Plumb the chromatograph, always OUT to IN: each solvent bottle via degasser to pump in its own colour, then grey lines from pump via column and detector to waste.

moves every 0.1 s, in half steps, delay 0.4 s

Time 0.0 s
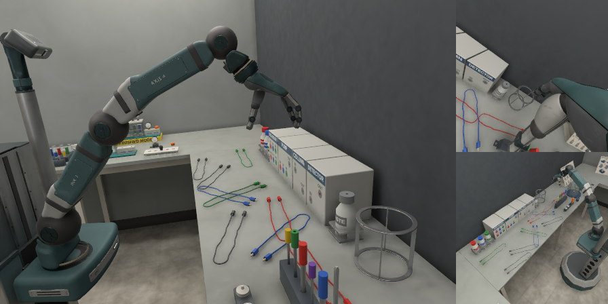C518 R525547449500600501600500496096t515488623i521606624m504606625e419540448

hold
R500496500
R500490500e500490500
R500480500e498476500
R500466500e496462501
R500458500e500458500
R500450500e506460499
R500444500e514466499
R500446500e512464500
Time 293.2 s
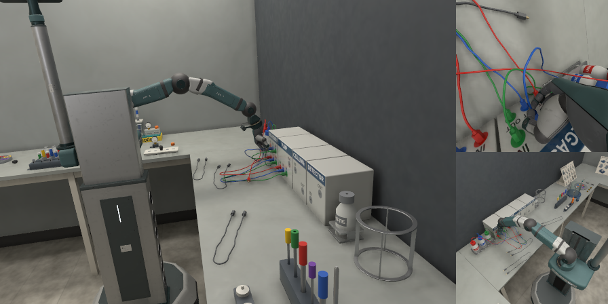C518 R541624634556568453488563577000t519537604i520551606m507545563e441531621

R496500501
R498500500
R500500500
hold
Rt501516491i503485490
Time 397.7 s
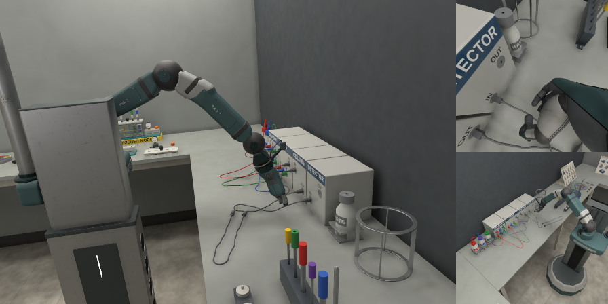C518 R542629511537573558510558419011t517529606i517565608m506543574e452518509

R525522516500496500500
R517518515
R510512510
hold
hold
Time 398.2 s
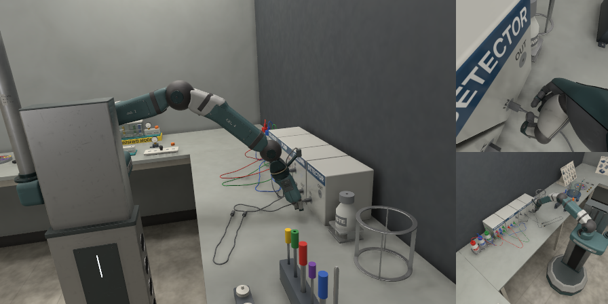C518 R555638514535573558512558420008t518531606i518564607m506543574e458534511

Rt500505500i500495500
hold
Ri500495500
Ri500495500
Ri500495500
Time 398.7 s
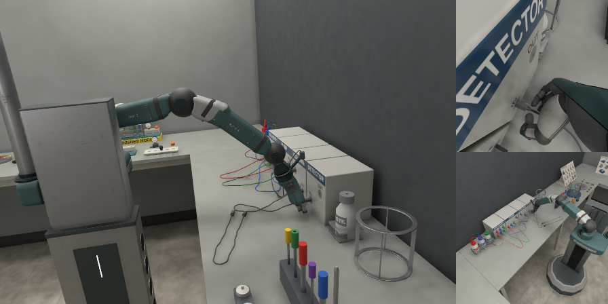C518 R557640516535573559513558420009t517530606i518564608m506543575e458537512

Rt500501500i501495500
Rt500502500i501495500
Rt500503500i500495499
Rt500503500i500500499
Rt500501500
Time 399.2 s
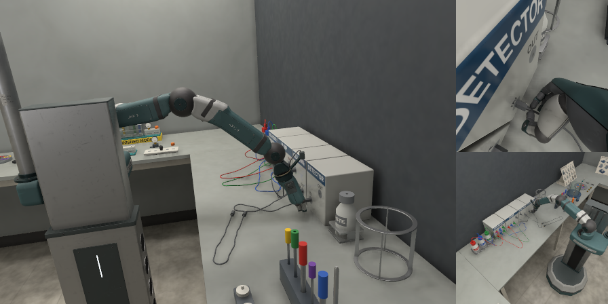C518 R557640516535573559513558420000t517535606i518556608m506543574e458537512

Rt501504498i501494497m500500499
Rt501507496i502490495m500500497
Rt501506496
Ri501492496m500500497
Rm500500497
Rt500507497m500500497
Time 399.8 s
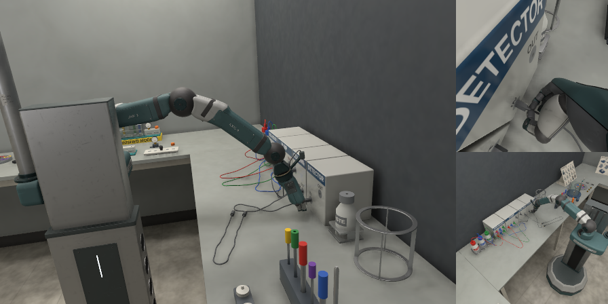C518 R557640516535573559513558420000t518538606i519553608m506543574e458537512

Rm500500497
Ri502492496m500500497
R506498501t501508496m500500497
R510498500m500500497
R513498502t501510495i502490494m500500497
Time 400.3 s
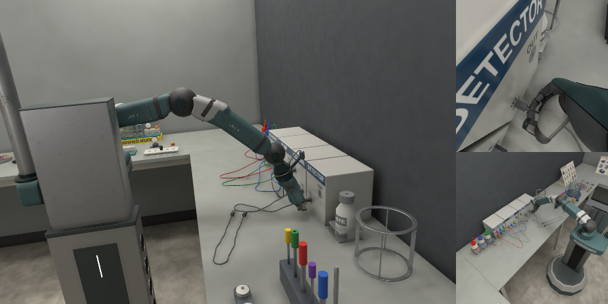C518 R557640516535573559512559420000t518537606i519552608m506543568e458537512

R515498503t502511494i502489493m500501498
Rt503513493i503487492m500501498
Rt504514492i503486490m500501499
Rt504515491i503484489
Rt505516491
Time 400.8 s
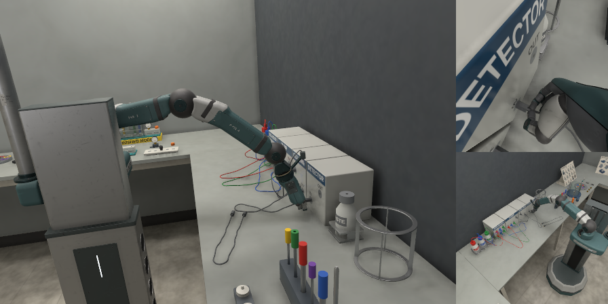C518 R558640516535573559512559420000t516538605i520552608m506544564e459538512

R509498502t505515492
R504498501t504509495i502491493m500500502
R498498500t503498500i500504499m500500504
R490490492500500500500t502491501i498513500m500498508
R483478483500502500500t502490502i498514500m500499509
R471470477500504500500t501491502i498510501
R464468480t500497501i499503501m500500502
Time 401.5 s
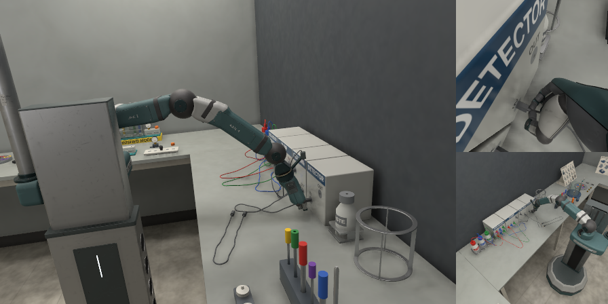C518 R558640516535573559512559420000t515538605i519552607m506545564e458538512

R450466485500502500500m500500501
R443464488m500500501
R448468492500502502500
R462478495
R481490497
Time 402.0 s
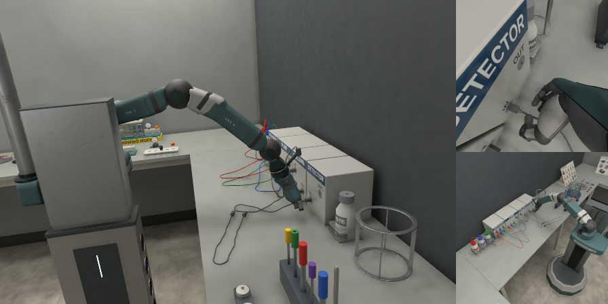C518 R552634512537573558511558420012t517528607i517566608m506543573e454524510

R494496499
hold
hold
R500492500
R500486500
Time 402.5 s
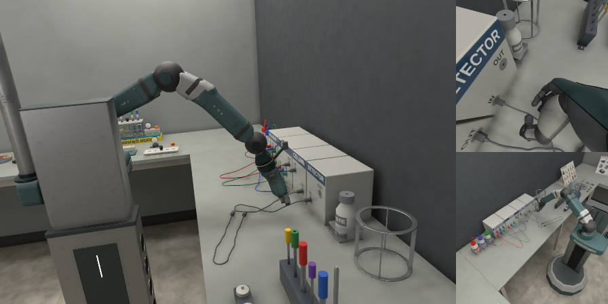C518 R542628510537573557510558419011t517528607i517566608m506543574e450515509

R500488500
hold
hold
B499500500
B492500500
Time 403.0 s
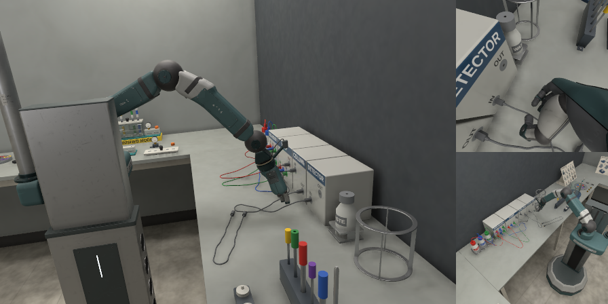C518 R542626510537573557510558419011t517528607i517566608m506543574e449514509

B479500500
B463500500
B451500499
B443500499
B439500499
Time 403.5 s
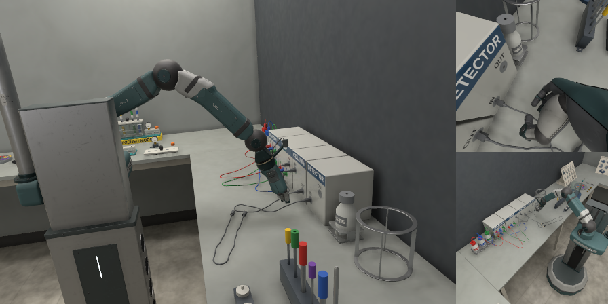C518 R542625507537573557510558419011t517528607i517566608m506543574e450514506

B440500499
B446500499
B456500499
B470500500
B486500500
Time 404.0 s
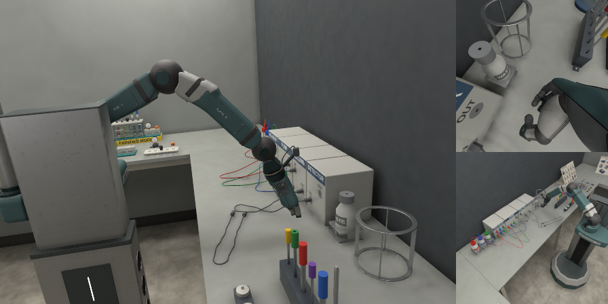C518 R547626478537573557509558419011t517528607i517566608m506543574e455514477

hold
hold
hold
hold
hold
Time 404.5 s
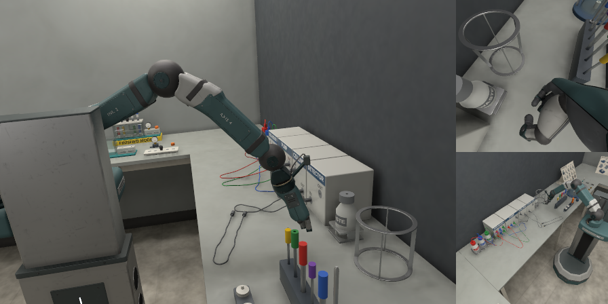C518 R549626464537573557509558419011t517528607i517566608m506543574e457514464

hold
R484504511497494496500t500498500i500502500
R466508523495486493500
R448510536492476489500
R439512542489472486500
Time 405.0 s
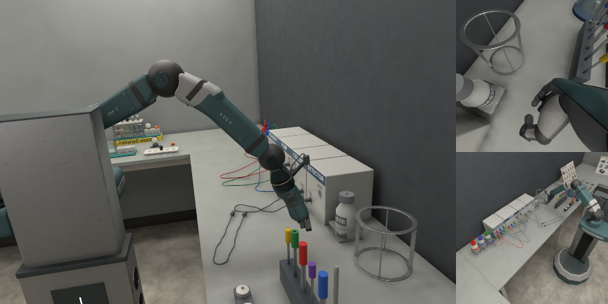C518 R549626465537573557509558419011t517528607i517566608m506543574e457514464

R432514548489470484500
R430516550489470484500
R432516549487468484500
R434516549487470484500
R434516549487470486500
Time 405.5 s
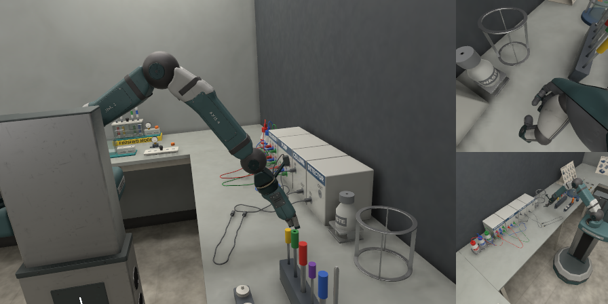C518 R536628473533574559531550419014t517526607i517568608m506543574e453507467

R434516549487470486500
R434518549487470484500
R434520549487470484500
R436520549487470484500
R436520549487470484500
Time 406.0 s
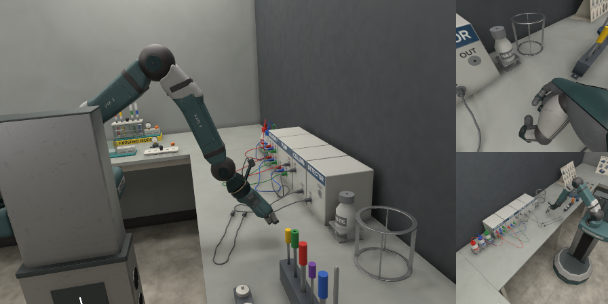C518 R518633485527577558559535427014t517526607i517568608m506543574e450503473

R436520549488470482500
R438522548488470482500
R440520546489472484500
R443518543489474486500
R454514535492478487500
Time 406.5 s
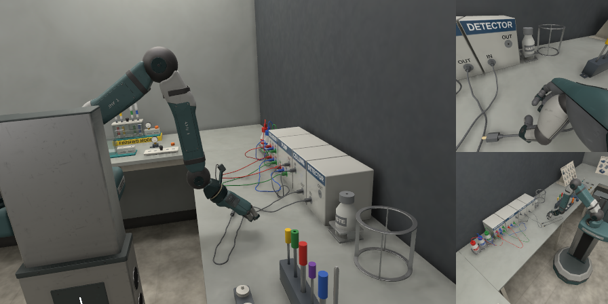C518 R502638497524580556581516443014t517526607i517568608m506543574e452506480

R468510526494484491500
R485506515
hold
R498500502500500500500
hold
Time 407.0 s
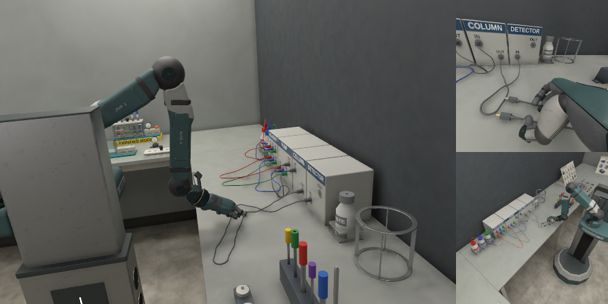C518 R489642506522582553592500461014t517526607i517568608m506543574e454513488

R501500504500498500500
R505506526500494500500
R509512547500490500500
R510516555500488500500
R507518550500490500500
R506522531500494500500
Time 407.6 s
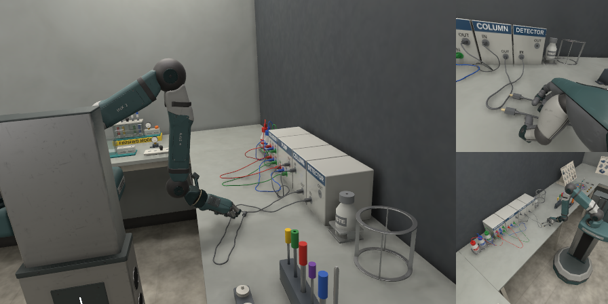C518 R488643508521582553593500463014t517526607i517568608m506543574e454514490

R503526514
hold
R498506500500500500500
hold
hold
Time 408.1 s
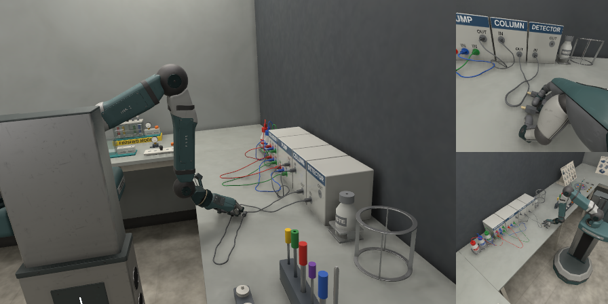C518 R490648518517582555595500470014t517526607i517568608m506543574e455519496

R500504500
Rt500505500i500495500
hold
Ri500495500
Ri500501500
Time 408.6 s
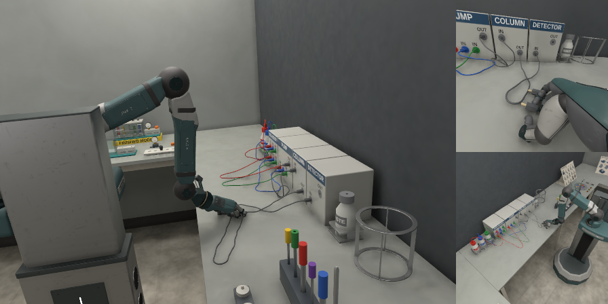C518 R490649518517582555595500470014t517526606i517568608m506543574e455520496

R498504500
Rt500502500
Rt500502500
Rt500502500
Rt499503500
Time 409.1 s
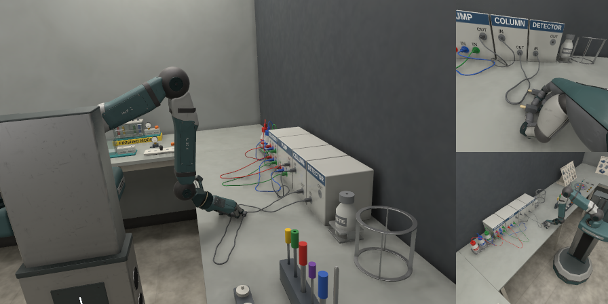C518 R490649518517582555595500470007t518532606i518565607m506543574e455520496

hold
hold
Rt499501499i500497499
Rt501510494i502488495m500500498
Rt502518488i504480489m500500497
Rt502521486i504479487m500500497
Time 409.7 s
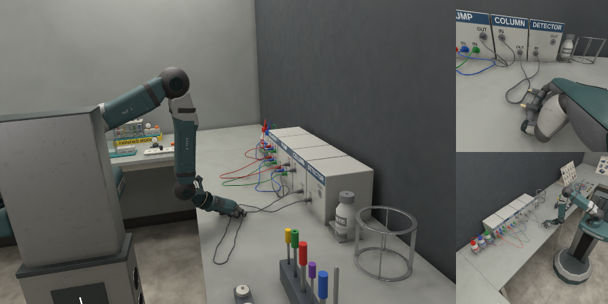C518 R490649518517582555596500470005t518535606i518565607m506543574e455520496

Ri504480488m500500497
Rt502517491i503484492m500500497
Rt502513494i502486494m500500497
Rt501513493m500500497
R500498500t502517489i503482490m500500497
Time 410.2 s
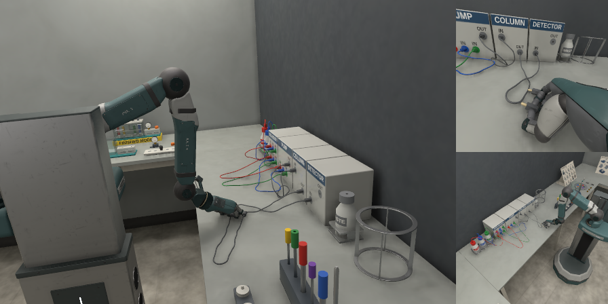C518 R490649518517582555595500470000t518537604i519561606m506543570e456520496

R500480502t502520487i503480488m500500497
R502460500i503481488m500500497
R509448496503504504500t502515490i502484491
R519450490504510509500t502512494i502488494m500501497
R534462485507518517500t501508496i500491496m500501498
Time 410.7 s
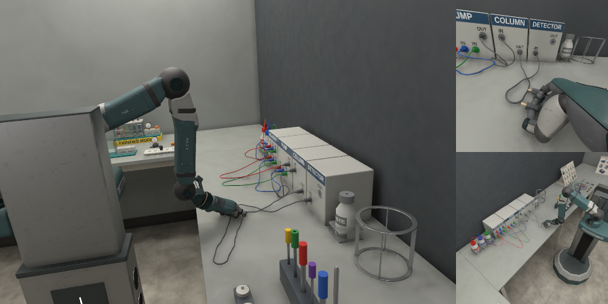C518 R490649518517582555595500470000t518538605i519561607m506544565e455518496

R545474481510524521500m500502499
R551480478512526522500
R550482476510528522500
R550482474510528522500
R550482474510528522500t502511493i502491496m500499501
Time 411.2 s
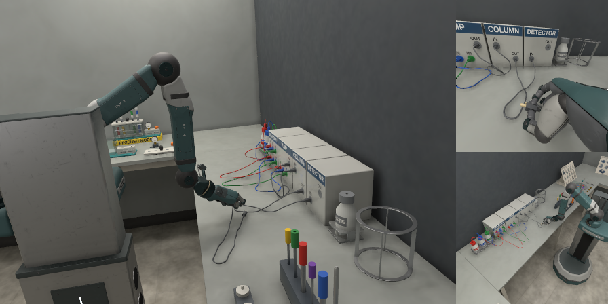C518 R495637516516581557592509462001t517537606i519560607m506545561e449506491

R550482472510528522500t502510494i502492496
R550482474508528523500
R550484474508528521500
R552484474508530521500
R550486474508530521500t502513492i501490495
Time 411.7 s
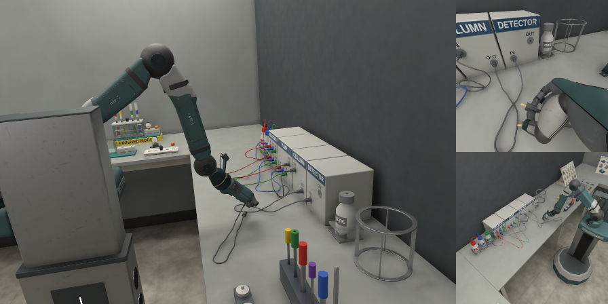C518 R508633511514578561576531443001t518536606i519560606m506545562e447502486

R552488474508530521500t502515491i501488494
R550490474508530521500t502517489i502486493
R550490474506530521500t503519487i503484491
R552490474506530519500t503521485i504482490
R552490476506530519500t504522485i504481489
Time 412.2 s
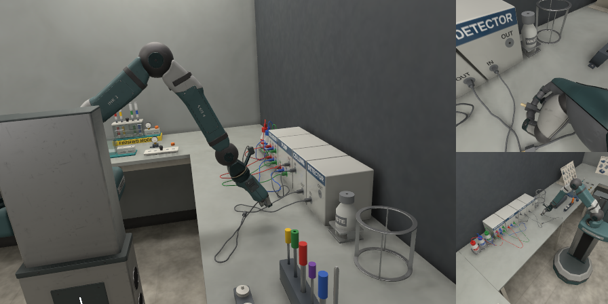C518 R521629505516576564550549429001t518537606i519560606m506545562e449503482

R550490476504530520500i503480489
R553490478503530518500
R556490483503524514500
R555494492502516510500
R551498499501508506500t503523484
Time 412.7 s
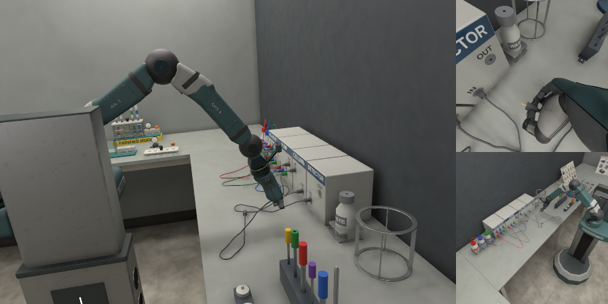C518 R535626499519575563519560422000t518537605i518560606m506545562e454509479

R541500502500504502500
R525498503
hold
Rt504519487i503483491
Rt503516490i502487494m500501498
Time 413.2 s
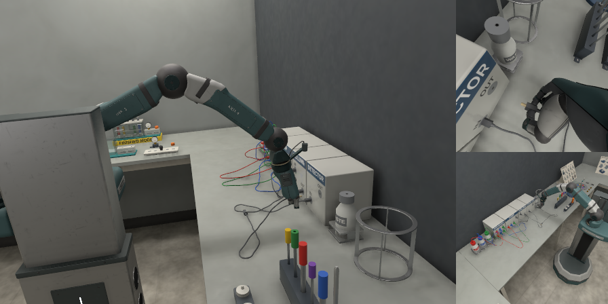C518 R548625496521576561501563422000t518537605i519560606m506545562e460520479

Rt503512493i502490496
Rt502511494i501492497m500501499
Ri499491496m500500501
R502500500
R514500501500504502500
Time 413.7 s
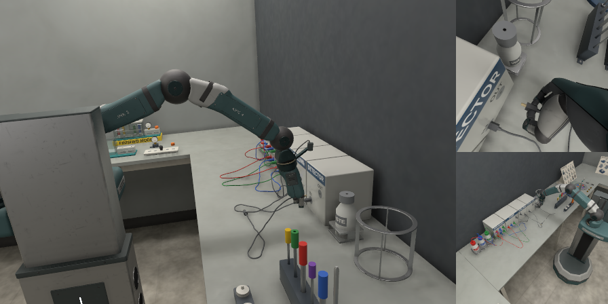C518 R550624496521576561501563422000t518537606i521560607m506545561e460521479

R531500502501508504500
R540500505501512504500
R540500505501512504500t502512492i501490495
R527500503t503515491i502488494m500500501
Rt503517489i503486492
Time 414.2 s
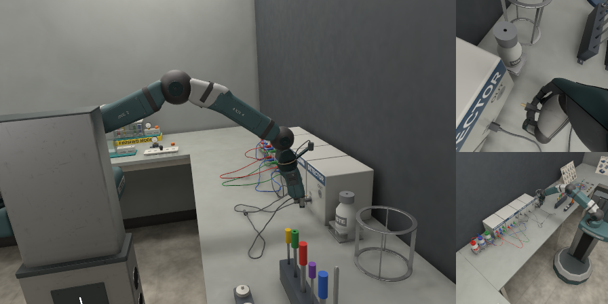C518 R552624497522576561499563422001t518537606i519560607m506546562e462525479

Rt502514491i502488494
Rt501511493i501491496m500500499
hold
hold
R502498500499494494500
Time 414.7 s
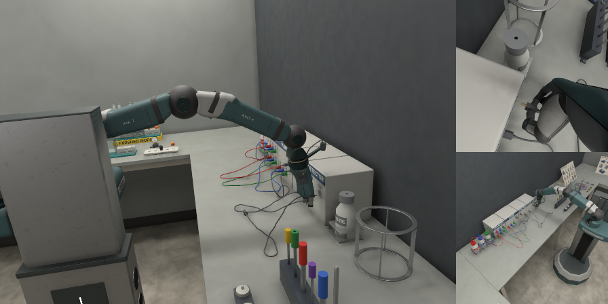C518 R559625497524576560492563423001t518537606i519560607m506546563e464532479

R504498501500490490500
R508498500500492490500
R513498502499494494500
R514500501
R513500502500500498500
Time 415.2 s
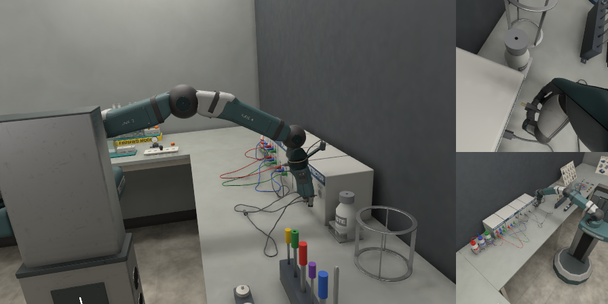C518 R560624497524576561496563423001t518537606i518560607m506546562e464531479

hold
hold
Rt502513492i502489495m500500501
hold
R502498502t502515491i502488494
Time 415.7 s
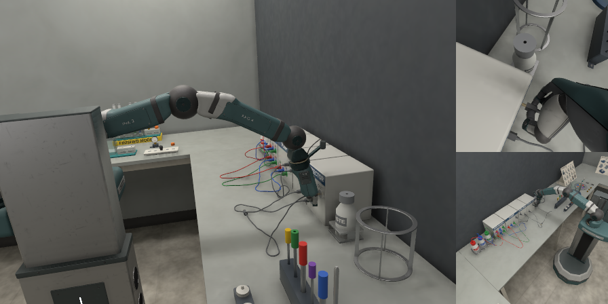C518 R562624498525575561501563423001t518537605i518560607m506546562e464533479

R506498501t503517489i503486492
R511498502t503519488i503483491
R511500502t504520486i504482489
R513500502t504522484i504479487
R511498504t505521485
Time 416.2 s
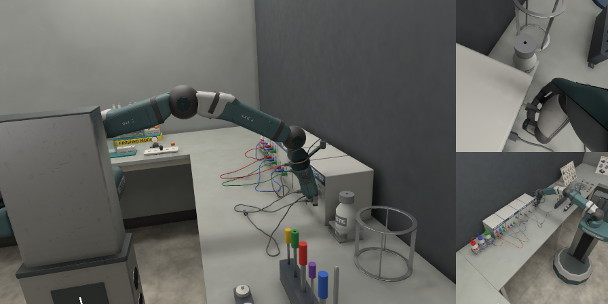C518 R563624498525575561501563423001t517537605i518560607m506546562e464533479

R507498503
hold
hold
R504498501t503515491i503485492
R502498502t501505498i501495498
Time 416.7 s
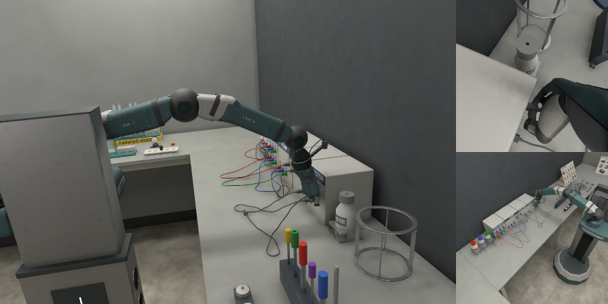C518 R564624498525575561501563423000t516539604i518560607m506546563e465535479

R500498502t500499500i500501500
R498500500500498500500t500497500i499502500
R489502496499496496500t500497501i500502500
R476504492500494490500
R473504489499492486500t500498501
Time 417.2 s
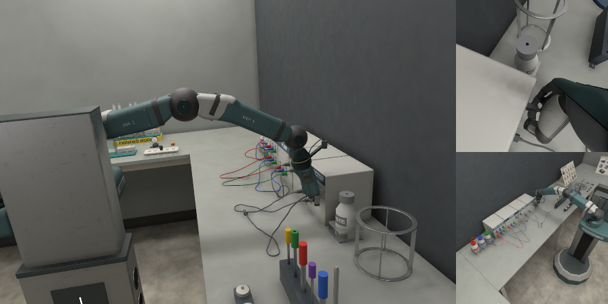C518 R564624498526575561501563423001t516538605i518562607m506546563e465534479

R478504490499492486500t500499499
R489504494499494492500t501497500i500499500m500499505
Rt501497500m500499506
R500500498t501497501i499500500m500500506
Rt501504501i500495501m500499508
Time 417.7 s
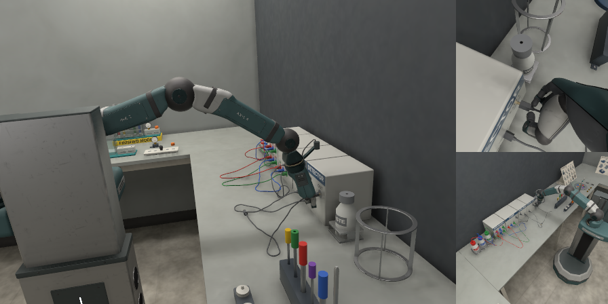C518 R559625496529573562511562422006t516534606i518564607m506546563e462525478

hold
Ri501495500
Ri501494500
Ri501494500
Rt500501500i501494500
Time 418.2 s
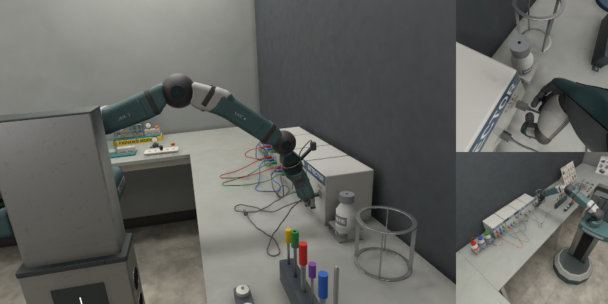C518 R559625496529573562512562422003t518534607i518560609m506543573e462524478

Rt500502500i500499499
Rt500501499i500497498
Rt500506496i501492495m500500497
Rt501509494i502489493
Ri502489494m500500497
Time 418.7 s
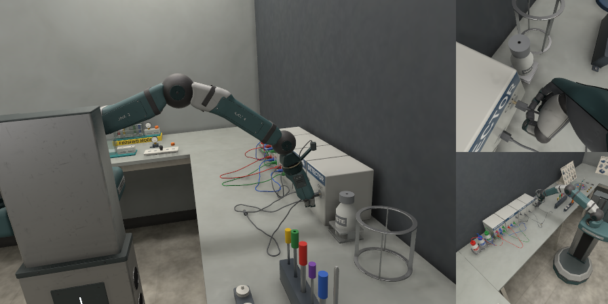C518 R559625496529573562512562422000t518536607i519554609m506543574e462524478

Rt501507496i502492495m500500497
Rt500506497i500492496m500500497
Rm500500497
Rt500507497m500500497
Rm500500497
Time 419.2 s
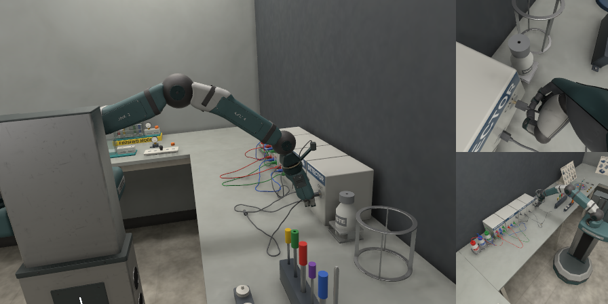C518 R559625496529573562512562422000t518537605i521552608m507544571e462524478

R501500504m500500497
R503502507m500500497
R507502507t501508496i502491495
R511500506t501510495i502490494m500501498
R515498505500498498500t501511494i502488493
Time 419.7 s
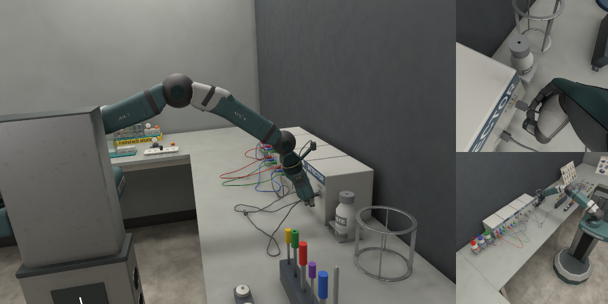C518 R559625496529573562512562422000t518537606i519552608m507544566e462524478

R519496505t502513493i503487491m500501499
R521496504t503514492i503485490
R521496504t504515491i503484488
R521496504t504515492
Ri504484489
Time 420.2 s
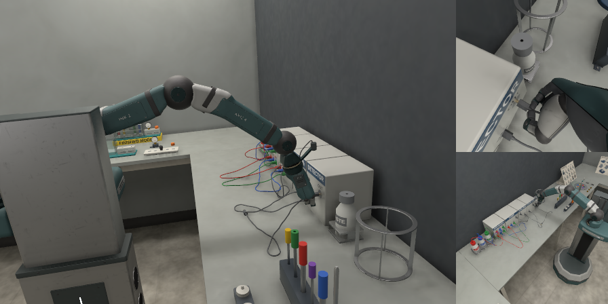C518 R560625497529573563513562423000t516538605i520552608m507545563e462526479

R517494505
hold
hold
R507498503
R498498500
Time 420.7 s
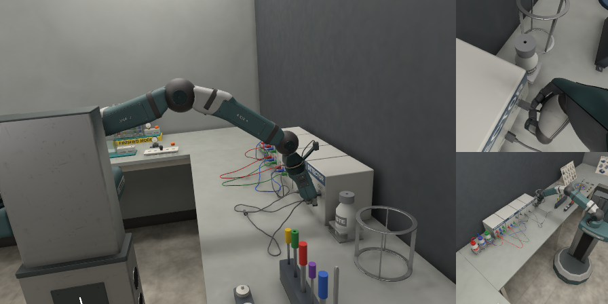C518 R561625497529572563513562423000t515539604i519552607m507545563e463527479

R496500501
hold
hold
R498498500
Rt504511495i503488492m500500501
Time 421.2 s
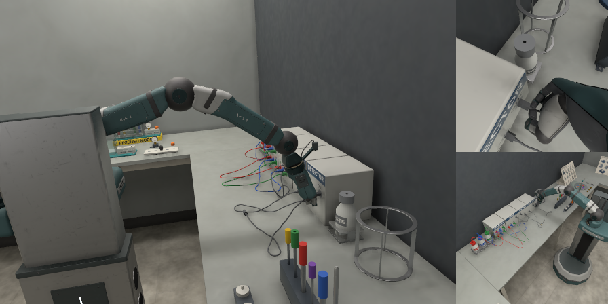C518 R561625497529572563513562423000t516539604i519552607m507545563e462526479

Rt503502499i501498497m500498504
Rt502492502i499510500m500497507
Rt502489503i498513500m500499510
Rt501488504i498513501
Rt500494501i499506501
Rt500499500m499501502
